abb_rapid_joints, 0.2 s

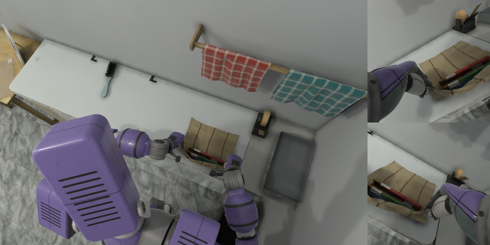R joints 12 41 -14 127 26 -74 37, 375 -210 858, -10 13 -99, 99 -1 -11, 0, tips 15 42 126, 22 53 126, 4 48 126, -13 47 122. L joints 64 35 -82 122 19 -82 87, 378 24 858, -10 -13 -99, -99 1 10, 0, tips 14 -43 125, 23 -50 126, 4 -48 125, -12 -46 122. Torso joints 485. Base. Camera 144 -190 1965, 30 21 -93, 39 -92 -8
T_ROB_R: MoveAbsJ [11.8,41.0,-13.5,127.2,26.4,-74.2,37.2], vmax, fine, tool0;
T_ROB_R: g_MoveTo 0.0;
T_ROB_R: Set_thumb [14.8,42.0,125.6];
T_ROB_R: Set_index [22.1,52.5,126.3];
T_ROB_R: Set_middle [3.8,48.3,126.3];
T_ROB_R: Set_ring [-12.7,46.7,122.0];
T_ROB_L: MoveAbsJ [63.5,35.4,-82.0,122.2,18.5,-82.3,86.7], vmax, fine, tool0;
T_ROB_L: g_MoveTo 0.0;
T_ROB_L: Set_thumb [13.8,-43.4,125.1];
T_ROB_L: Set_index [22.8,-49.7,125.5];
T_ROB_L: Set_middle [4.3,-48.3,125.3];
T_ROB_L: Set_ring [-12.3,-46.5,121.9];
Set_torso [484.9];
Set_base [0.0,0.0,0.0];

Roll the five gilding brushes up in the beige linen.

T_ROB_R: MoveAbsJ [12.4,41.2,-13.4,126.7,27.6,-74.7,37.1], vmax, fine, tool0;
T_ROB_R: g_MoveTo 0.1;
T_ROB_R: Set_thumb [16.5,61.2,118.5];
T_ROB_R: Set_index [20.0,39.4,121.3];
T_ROB_R: Set_middle [4.4,42.6,123.0];
T_ROB_L: MoveAbsJ [63.7,35.4,-81.7,121.7,19.5,-81.9,86.3], vmax, fine, tool0;
T_ROB_L: Set_thumb [16.5,-60.8,118.9];
T_ROB_L: Set_index [19.7,-38.7,121.1];
T_ROB_L: Set_middle [4.7,-44.4,123.4];
T_ROB_L: Set_ring [-12.3,-47.1,121.9];
